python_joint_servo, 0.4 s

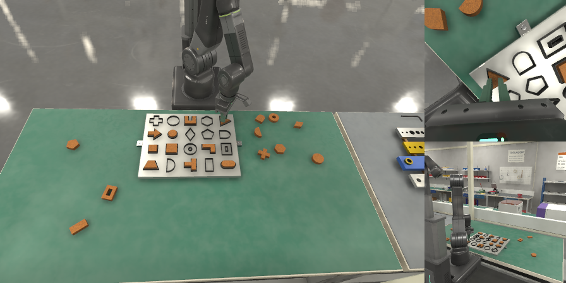R joints -40 20 129 0 30 -20, 287 104 44, 0 0 -100, 86 -50 0, 12. Torso joints 422. Base. Camera 1004 -47 853, -59 9 -80, 6 100 7
arm.servo_j([-0.691, 0.355, 2.255, -0.003, 0.531, -0.352])
arm.gripper.move(0.012)
torso.move(0.422)
base.move(0.000, 0.000, 0.000)

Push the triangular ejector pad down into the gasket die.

arm.servo_j([-0.705, 0.321, 2.221, -0.003, 0.599, -0.360])
arm.gripper.move(0.052)
torso.move(0.421)
